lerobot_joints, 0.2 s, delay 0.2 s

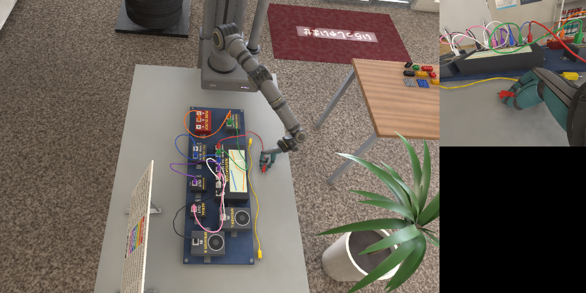R joints -29 88 28 47 90 -90 20, 570 196 10, 77 -23 -60, -28 -96 1, 2, tips 14 28 104, 13 50 105, 6 37 55. Torso joints 580. Base. Camera 1176 -144 1184, -51 10 -85, 2 99 11
{"j1.pos": -28.7, "j2.pos": 87.7, "j3.pos": 28.4, "j4.pos": 47.1, "j5.pos": 89.9, "j6.pos": -89.8, "j7.pos": 19.8, "grip.pos": 3, "thumb_x.pos": 14.2, "thumb_y.pos": 28.4, "thumb_z.pos": 104.4, "index_x.pos": 13.2, "index_y.pos": 49.7, "index_z.pos": 105.0, "middle_x.pos": 5.7, "middle_y.pos": 36.8, "middle_z.pos": 54.9, "t1.pos": 579.8, "forward.pos": 0.0, "left.pos": 0.0, "turn_left.pos": 0.0}

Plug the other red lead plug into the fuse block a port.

{"j1.pos": -27.9, "j2.pos": 85.0, "j3.pos": 28.7, "j4.pos": 50.0, "j5.pos": 90.1, "j6.pos": -90.4, "j7.pos": 20.0, "grip.pos": 0, "thumb_x.pos": 15.4, "thumb_y.pos": 40.2, "thumb_z.pos": 100.4, "index_x.pos": 15.1, "index_y.pos": 38.1, "index_z.pos": 101.4, "middle_x.pos": 5.8, "middle_y.pos": 37.9, "middle_z.pos": 52.8, "t1.pos": 579.9, "forward.pos": 0.1, "left.pos": 0.2, "turn_left.pos": 0.0}
